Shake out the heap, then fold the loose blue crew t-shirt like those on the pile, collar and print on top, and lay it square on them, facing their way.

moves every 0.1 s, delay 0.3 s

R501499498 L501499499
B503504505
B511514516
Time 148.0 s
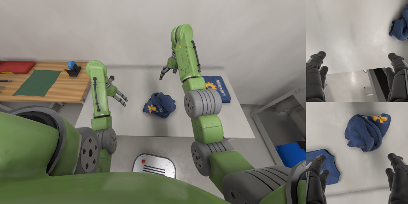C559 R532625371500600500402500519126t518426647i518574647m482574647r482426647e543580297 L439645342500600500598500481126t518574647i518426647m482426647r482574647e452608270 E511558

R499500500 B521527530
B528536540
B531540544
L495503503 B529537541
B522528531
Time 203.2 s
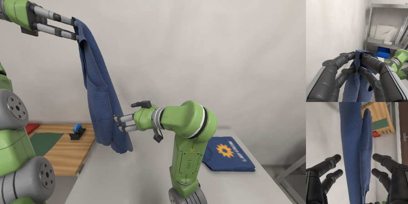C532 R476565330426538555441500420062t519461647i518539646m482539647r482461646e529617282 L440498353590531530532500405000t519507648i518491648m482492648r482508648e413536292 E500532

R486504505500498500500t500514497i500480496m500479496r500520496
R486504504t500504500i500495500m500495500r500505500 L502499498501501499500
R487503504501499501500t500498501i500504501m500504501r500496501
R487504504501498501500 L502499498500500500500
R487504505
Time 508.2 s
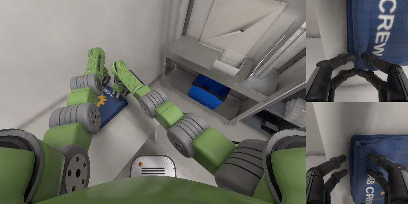C559 R444663363481598497440486421043t518470646i518530646m482530646r482470647e503591304 L403663395479598499440487421021t519521645i518485643m482485643r482515643e434586321 E500558

R502498498 Lt500498500i500501500
R503498498 L502497498
R503498498
R503498499 L502497497
L502497496
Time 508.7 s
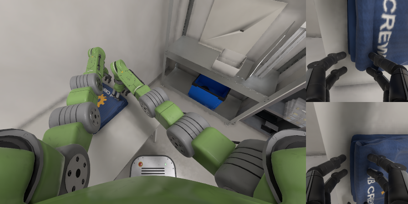C559 R444662364481598497440486421043t518470646i518530646m482530646r482470647e503591304 L403662396479598499440487421044t519530647i518470647m482470646r482529646e434586322 E500558

R502498498 L502497497
R502498498
L502497497
hold
hold
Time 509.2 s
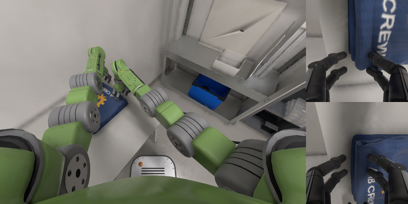C559 R444662364481598497440486421043t518470646i518530646m482530646r482470647e503591305 L404662396479598499440487421043t519529647i518471647m482470646r482529646e434585322 E500558

R502498498
hold
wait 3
R503499497 L502498495
hold
R502498497
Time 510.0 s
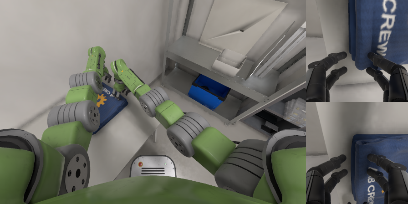C559 R444662364481598497440486421043t518470646i518530646m482530646r482470647e503591305 L404662396479598499440487421043t519529647i518471647m482470646r482529646e434584322 E500558

hold
hold
R503490497501500499500t500499500i500502500m500502500r500498500 L503489496502500500500t500501500i500499500m500499500r500501500
R505479496503501499500t500493500i500507500m500507500r500493500 L504479495503500500500t500507500i500493500m500494500r500507500
R508471494504501500500t500488500i500512500m500513500r500488500 L507471491504501499500t500512500i500488500m500488500r500512500
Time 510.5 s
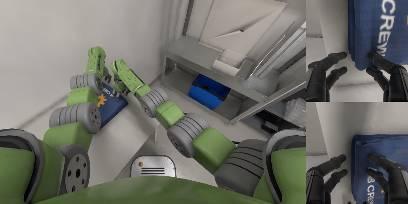C559 R444661364481598497440486421043t518470646i518530646m482530646r482470647e503591304 L404662396479598499440487421043t519529647i518471647m482470646r482529646e434586322 E500558

R512470492505500500500t500484500i500516500m500516500r500484500 L508467488505501499500t500516500i500484500m500484500r500516500
R515474492505500500500t500483500i500518500m500518500r500482500 L506470482506500500500t500517500i500482500m500482500r500518500e503522479
R516481492504500500500t500483500i500519500m500518500r500481500 L502474478507498500500t500517500i500482500m500482500r500518500
R518485492503499501500t500483500i500518500m500518500r500482500 L496478472507498500500t500517500i500482500m500482500r500518500
R521487491503499501500t500485501i500518500m500518500r500482500 L492479467506498499500t500518500i500482500m500482500r500518500
